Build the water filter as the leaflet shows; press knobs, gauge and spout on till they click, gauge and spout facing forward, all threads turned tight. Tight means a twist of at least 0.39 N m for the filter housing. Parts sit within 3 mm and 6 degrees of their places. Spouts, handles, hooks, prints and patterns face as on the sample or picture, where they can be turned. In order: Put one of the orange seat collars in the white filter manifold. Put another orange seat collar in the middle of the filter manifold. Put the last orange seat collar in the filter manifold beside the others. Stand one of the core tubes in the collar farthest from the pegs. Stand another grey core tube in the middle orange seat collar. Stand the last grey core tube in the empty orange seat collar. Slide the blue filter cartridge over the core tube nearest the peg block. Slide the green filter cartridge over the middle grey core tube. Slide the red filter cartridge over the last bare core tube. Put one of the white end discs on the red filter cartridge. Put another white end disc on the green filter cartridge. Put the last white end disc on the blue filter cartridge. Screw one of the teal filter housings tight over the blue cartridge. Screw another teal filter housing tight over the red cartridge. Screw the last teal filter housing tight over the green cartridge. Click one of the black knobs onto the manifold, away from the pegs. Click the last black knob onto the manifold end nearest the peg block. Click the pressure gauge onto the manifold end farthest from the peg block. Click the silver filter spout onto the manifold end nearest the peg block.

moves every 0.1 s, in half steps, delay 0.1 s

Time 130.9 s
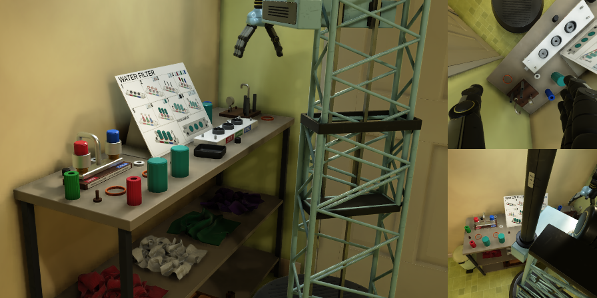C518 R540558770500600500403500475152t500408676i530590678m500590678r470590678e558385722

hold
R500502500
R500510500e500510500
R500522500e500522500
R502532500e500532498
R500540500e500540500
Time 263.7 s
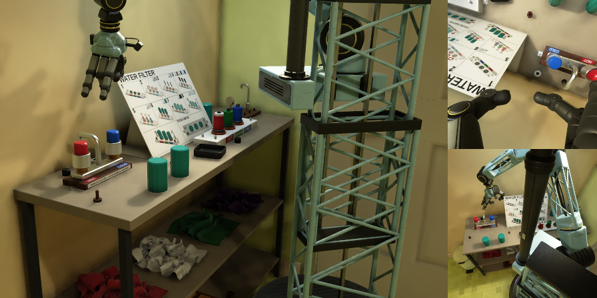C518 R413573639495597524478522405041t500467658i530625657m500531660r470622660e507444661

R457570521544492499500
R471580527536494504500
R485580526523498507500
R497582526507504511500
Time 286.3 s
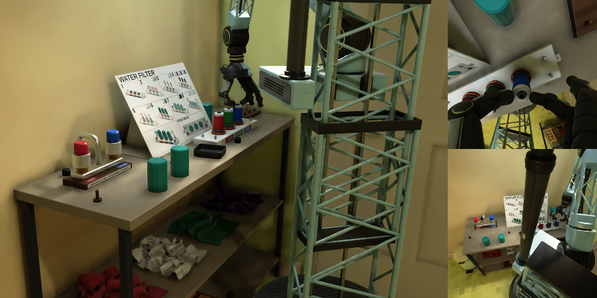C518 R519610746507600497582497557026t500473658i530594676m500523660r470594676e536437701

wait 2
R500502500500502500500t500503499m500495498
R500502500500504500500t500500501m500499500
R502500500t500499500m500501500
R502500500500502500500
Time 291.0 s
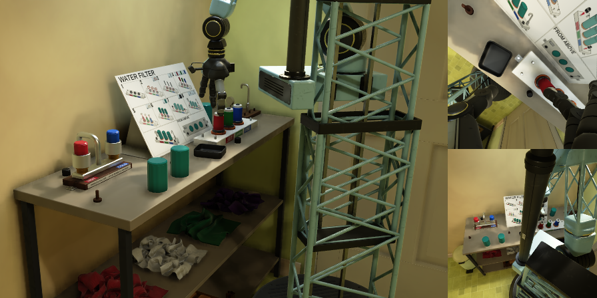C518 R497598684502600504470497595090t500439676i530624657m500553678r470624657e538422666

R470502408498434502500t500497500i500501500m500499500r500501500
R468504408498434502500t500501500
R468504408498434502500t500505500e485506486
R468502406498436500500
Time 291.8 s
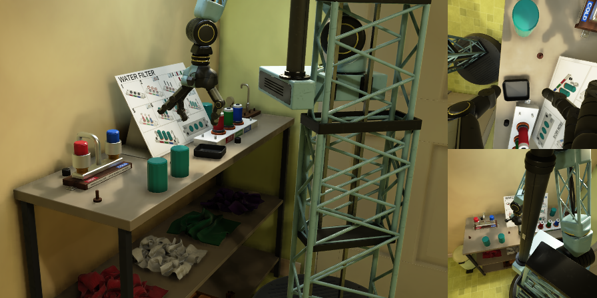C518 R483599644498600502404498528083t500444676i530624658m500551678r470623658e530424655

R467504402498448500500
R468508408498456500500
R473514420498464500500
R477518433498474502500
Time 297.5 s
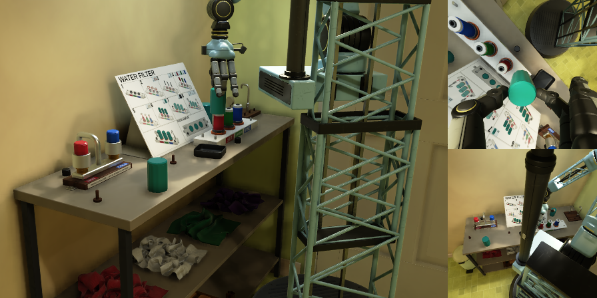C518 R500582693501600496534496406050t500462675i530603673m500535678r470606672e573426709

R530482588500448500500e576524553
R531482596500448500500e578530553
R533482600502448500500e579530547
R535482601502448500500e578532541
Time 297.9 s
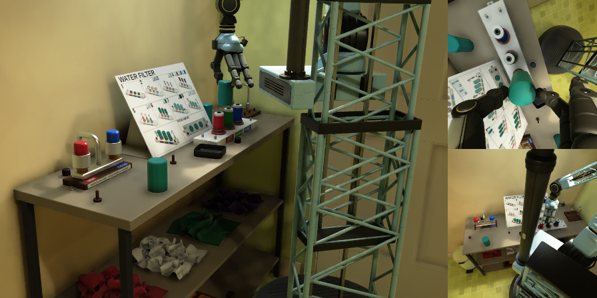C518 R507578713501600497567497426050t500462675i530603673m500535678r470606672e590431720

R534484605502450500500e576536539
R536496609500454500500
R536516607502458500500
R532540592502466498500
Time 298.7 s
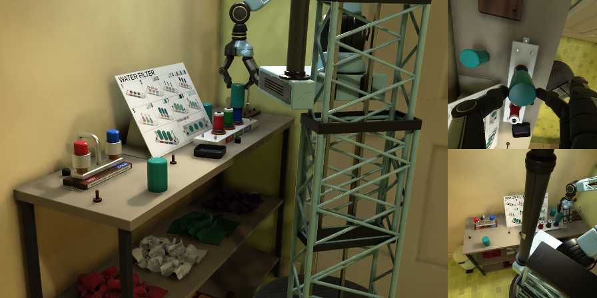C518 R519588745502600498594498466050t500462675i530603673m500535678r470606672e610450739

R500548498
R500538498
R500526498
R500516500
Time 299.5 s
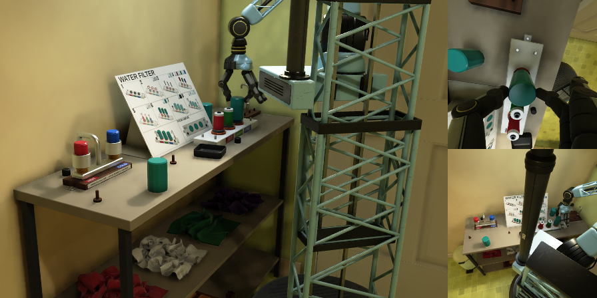C518 R518601745502600499594498466050t500462675i530603673m500535678r470606672e605456745

hold
hold
R500504500
R502508502498500498500
R500510502
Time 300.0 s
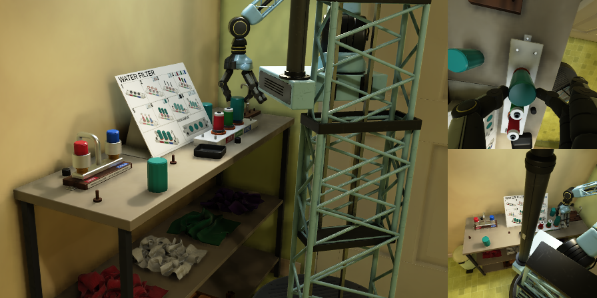C518 R518602745502600499594498466050t500462675i530603673m500535678r470606672e605457745

R500508502500500498500
R500508500
R500510500
hold
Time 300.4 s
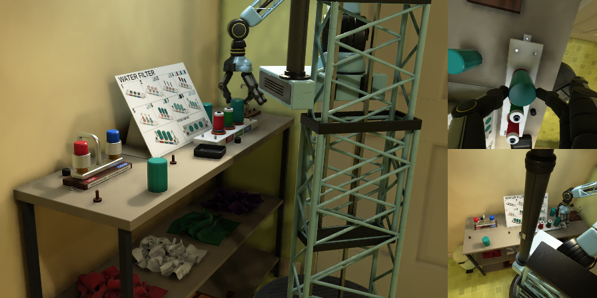C518 R518604745503600498594496466050t500462675i530603673m500535678r470606672e603458746

R500500500
hold
hold
R500500498
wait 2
R500500498500520500500
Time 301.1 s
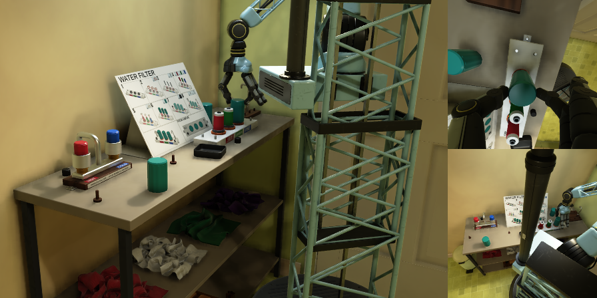C518 R519604745503600498594496466050t500462675i530603673m500536678r470606672e603458746

R500500498500544500500t500525493i500505497m500460485r500502499
R500500498500570500500t500522494m500464487
R500500498500586500500t500519495m500468489
R500500498500596500500t500518496m500470490
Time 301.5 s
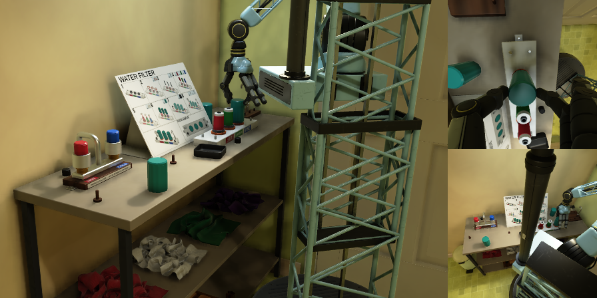C518 R519604745503600497580496440051t500462675i530606672m500536678r470607671e601455744

R500500498500598500500t500517496m500471491e478472477
R500500498500598500500m500472491
R500500498500598502500m500473492
R500500498500598500500t500517497
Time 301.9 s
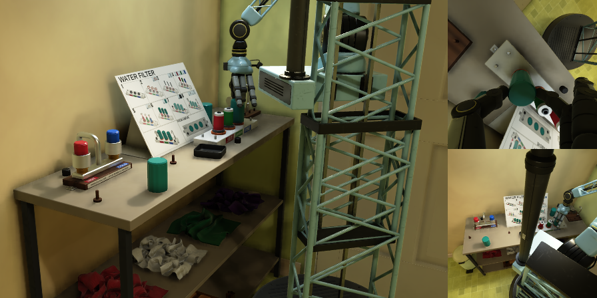C518 R519604745501600496520496402051t500461675i530608670m500535678r470608671e595449739

R500500498500600500500m500474492
R500500498500600500500
R500500498500600500500
R500500498498602500500t500517496
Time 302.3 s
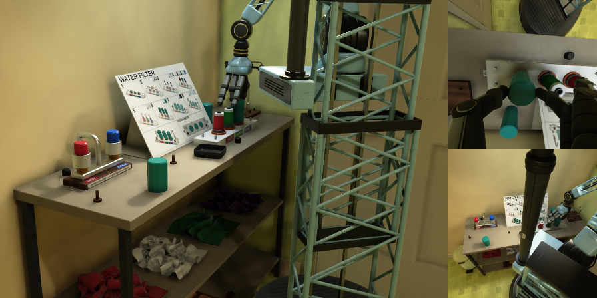C518 R519604745498600496448496414051t500461676i530608670m500535678r470608671e587441731

R500500498498602500500
R500502498500602500500
R498500498500604500500
R498500498500606500500
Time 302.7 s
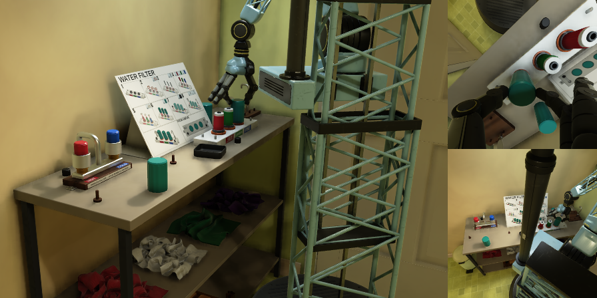C518 R519604745496600498404496474051t500461676i530608670m500535678r470608671e576435723

R500502500500606500500
R500500500500608500500
R500500500500608500500
R500502500500608500500
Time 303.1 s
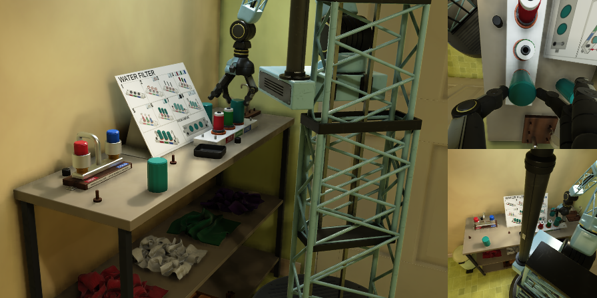C518 R518604745496600501414496551051t500461676i530608670m500536678r470608671e565431714

R500500500500610500500
R500500500500610500500
R500502500500608500500
R500500500500608498500
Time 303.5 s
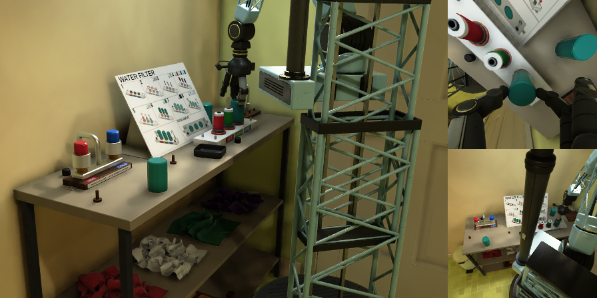C518 R518604745498600503479497598051t500461676i530608670m500536678r470608671e553430706

R500500500500610498500
R500502498500610498500
R500502498500608500500
R500502500500608500500e457508471
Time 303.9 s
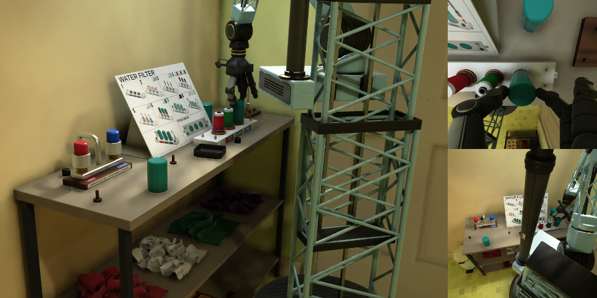C518 R519605746502600503557497582051t500461676i530608670m500536678r470608671e542431698

R500502498500608498500
R500502498500608498500
R500502498500608500500
R502502498500608500500
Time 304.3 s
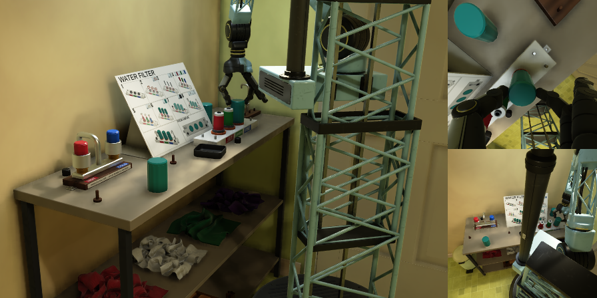C518 R519605746504600501599496515051t500461676i530608670m500536678r470608671e533433692

R502502498500610500500e463516476
R500502498500610498500
R500502498498608500500
R500502498498600500500
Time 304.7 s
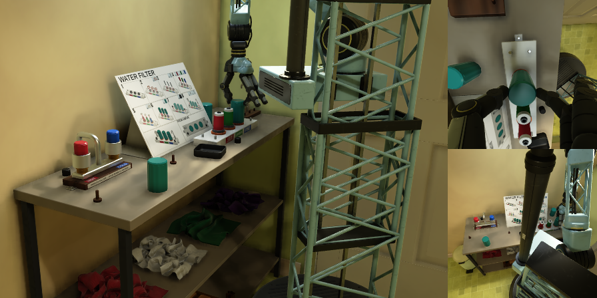C518 R519605746503600498578496437051t500461676i530608670m500536678r470608671e524437686

R500502498500580500500
R500502498500554500500
R500500498500524500500
hold
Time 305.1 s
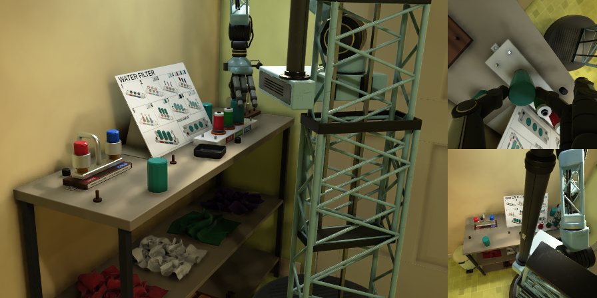C518 R520605746501600497528497404051t500461676i530608670m500536678r470608671e519440682

hold
R500502500498502500500t500510498m500484496
R500502500498504500500t500502500m500497500
R500502498500504500500t500499500m500501500
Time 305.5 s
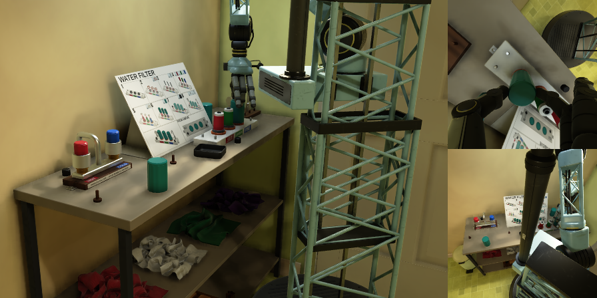C518 R520605746501600496524496403052t500461676i530608670m500536678r470608671e518440682

R500500498500500500500
R500492498500480500500t500499500
R500486500500454500500m500501500
R500482500500424500500t500496500m500504500
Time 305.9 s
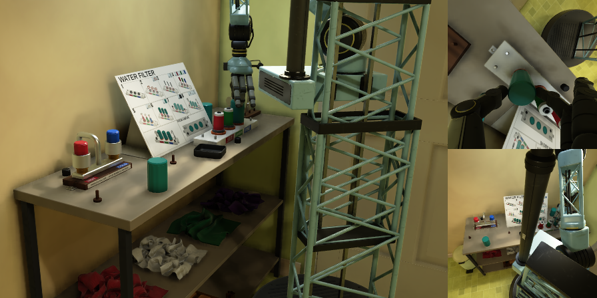C518 R519604746501600497528496404056t500459676i530608670m500538678r470608671e519439682

R500484500500402500500t500494500i500507495m500506500r500508495
R500490500500392500500t500494500i500511492r500508494
R502498500500392500500t500498500i500509493r500507495
R500500498500392500500i500506495r500505496
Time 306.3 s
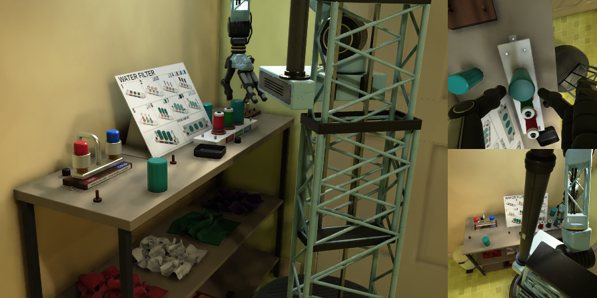C518 R519601746503600498581496442065t500454676i530613667m500542678r470613667e526434684

R500500500500392500500i500505496r500505496
R500498500500392500500r500505496
R500498498500392500500i500505496r500505496
R500500498500392502500i500505495r500505496
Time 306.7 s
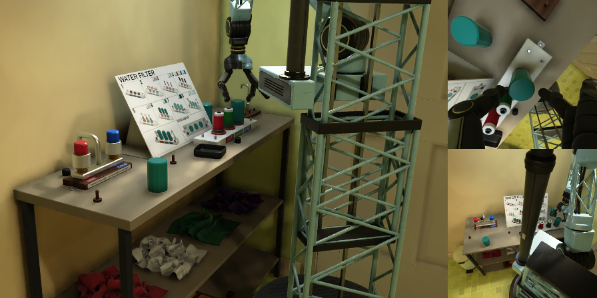C518 R519601746504600501598496519066t500454676i530619662m500543678r470615665e534431690

R502500498500392502500i500505496r500505496
R502500500500394500500r500505496
R500500500500394500500r500505495e550494538
R500500500498392500500i500504496
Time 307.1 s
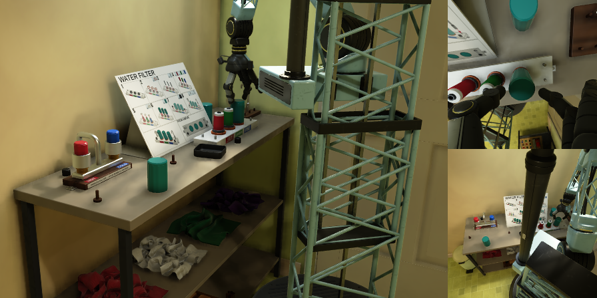C518 R519601745502600504554496584066t500454676i530621660m500543678r470621660e544429696

R502498502498392500500r500502498
R502498500500394502500
R500500498500394502500i500504496
R502500500500392500500
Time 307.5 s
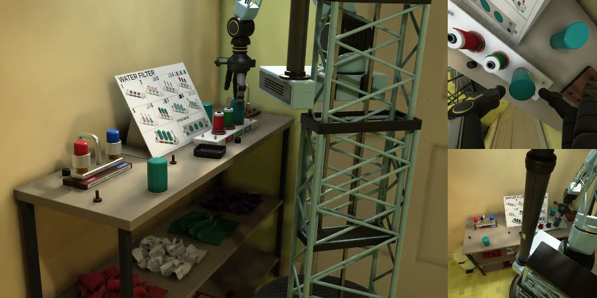C518 R519601745499600503476496597066t500454676i530622660m500543678r470625657e555428704

R502500500498392500500
R500500500498394500500
R502500502500394500500
R502500500500392500500
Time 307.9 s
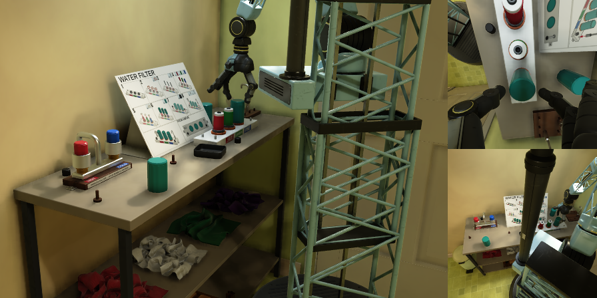C518 R519601745497600501413497550066t500454676i530622660m500543678r470625657e565429711

R500500500500392500500
R500500500498394500500
R500502500498398500500
R500500502500398500500e553526544
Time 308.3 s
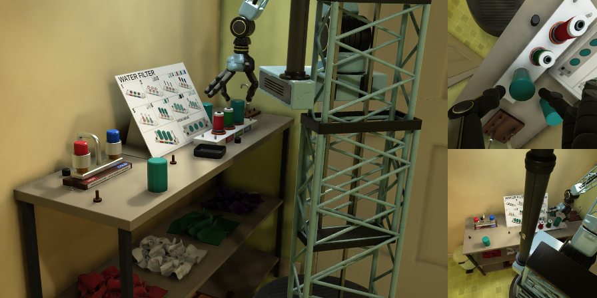C518 R519601745497600499404497472066t500454676i530622660m500543678r470625657e576433720

R500500500500398500500
R500500500500400502500
R500502500500402502500
R500500500500402500500
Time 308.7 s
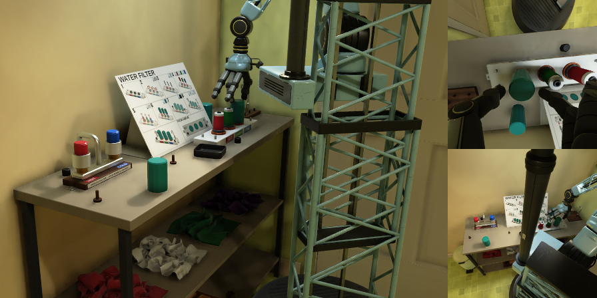C518 R519601745498600497450496413066t500454676i530622660m500543678r470625657e587438729

R500500500500402500500
R500502500500402500500
R500506500500402500500
R498512500500414500500
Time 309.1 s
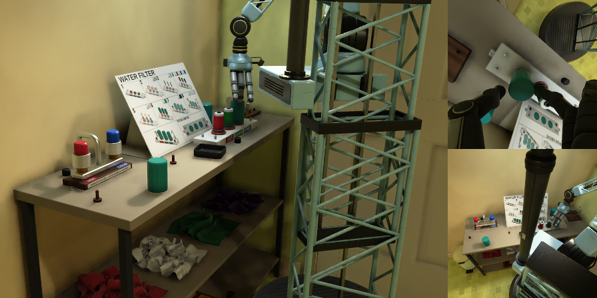C518 R519601745500600496522496402066t500454676i530622660m500543678r470625657e595445736

R498518500500434500500e517534530
R500516500500458500500e510526521
R502508500500482500500e503510508
R500500498
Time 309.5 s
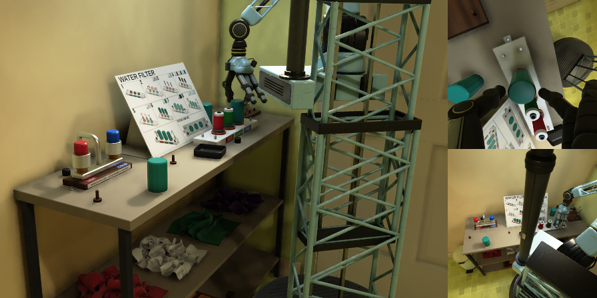C518 R519604745501600497567497426066t500454676i530622660m500543678r470625657e599452742

hold
hold
Rt500504500i500503497m500497500
R500500500500504500500t500505500m500495500
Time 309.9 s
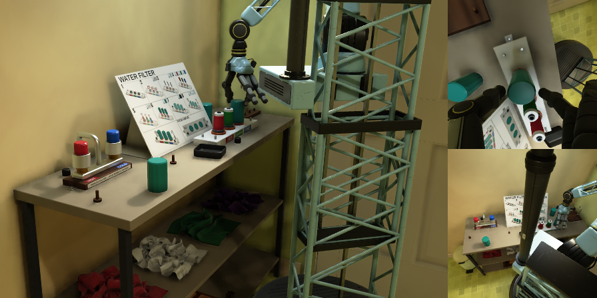C518 R519604745501600497568497427066t500454676i530622660m500543678r470625657e599452742

Rt500505500
R500500500500504500500t500505500m500495500
R500500500500506500500t500505500m500495500
R500500500500508500500t500500499m500495500
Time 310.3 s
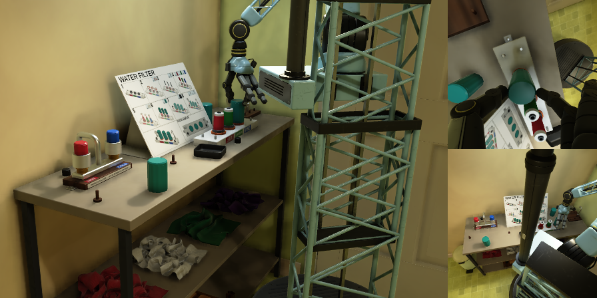C518 R518604745501600497566497425056t500459676i530621661m500538678r470625657e598452742

R500500500500524500500t500501500m500499500
R502500500500544500500t500507499i500502498m500491498r500497502
R500500500500568500500t500514497i500499501m500482495r500493506
R500500500500586500500t500517496i500495504m500476493r500492506e472474477
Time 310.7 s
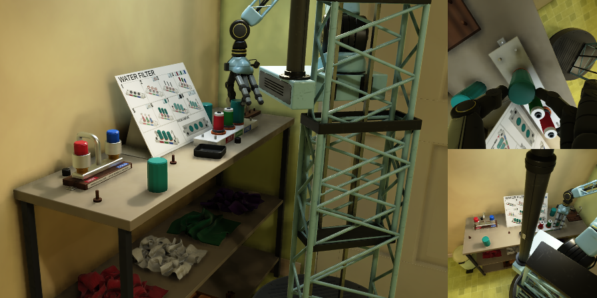C518 R519604745501600496546497411053t500460676i530620661m500536678r470622659e597450740

R500500498500596500500i500493505r500492506
R500500498500598500500t500517496i500492506m500476493r500492506
R500500498500598500500i500492505r500492505
R500500500500598500500i500492505r500492505
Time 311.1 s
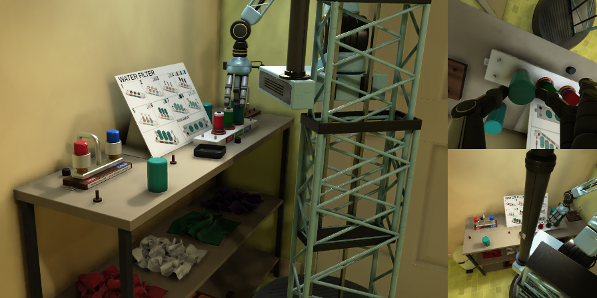C518 R519604745499600497486496401051t500461675i530613667m500535678r470614665e589444734

R500500500500600500500i500494504r500492505
R500500498500602500500i500493504r500492505
R500500498500602500500r500492504
R500500498498602500500i500497502r500492504
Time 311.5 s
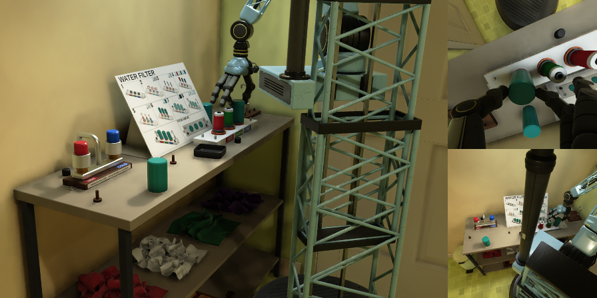C518 R518605745497600498417496445051t500461675i530603673m500535677r470603672e580437726

R500500498498604500500i500497501r500493504
R500500498500606500500
R500500498500608498500
R500500498500608498500i500497501
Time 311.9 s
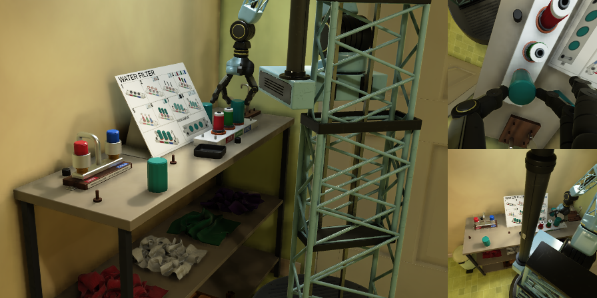C518 R519605745496600500402496520051t500461675i530599675m500535678r470596676e569433718

R500500498500608500500i500496502
R500500498500608500500
R500500498500608500500
R498500498500608500500
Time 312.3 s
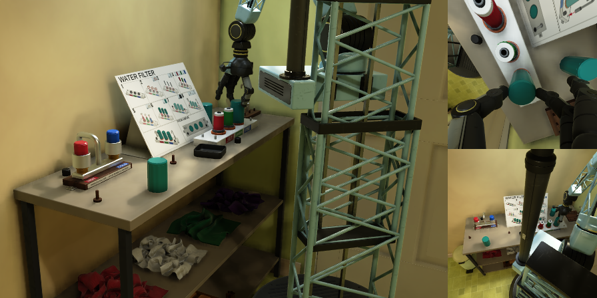C518 R519605746498600502439497579051t500461675i530596676m500535678r470595677e558431710

R500500498500608500500
R500500498500608500500e459502469
R500500498498608500500
R500500498498608500500
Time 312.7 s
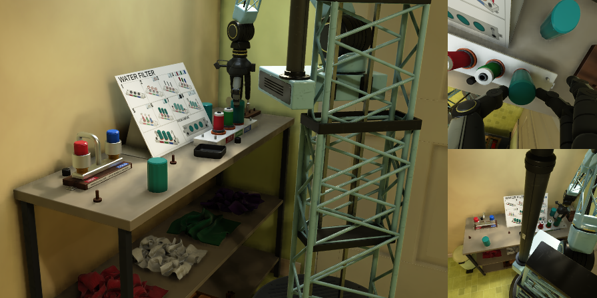C518 R519605746500600503525497597051t500461675i530595676m500535678r470595677e549430703

R498500498500608498500
R500500498500606498500
R500500498500606500500
R500502500500608500500
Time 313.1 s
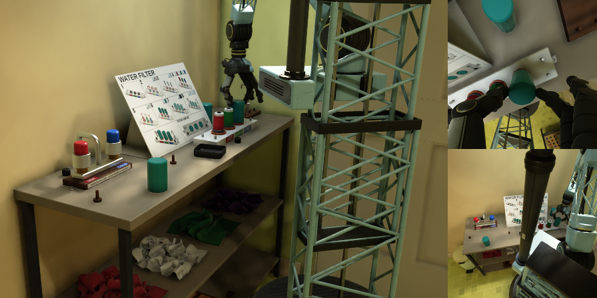C518 R519605746502600502587497549051t500461675i530595676m500536678r470595677e539432696

R500500500500608500500
R500500498500608500500
R500502498500608500500
R500500498500608500500
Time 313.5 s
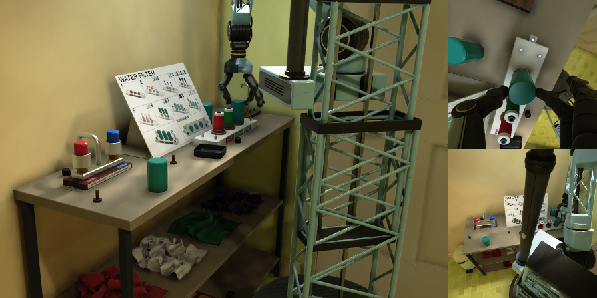C518 R519605746503600500595497470051t500461675i530595676m500536678r470595677e530434690

R500500498500608500500
R500502498500608500500
R500500498500594500500
R500500498498574500500
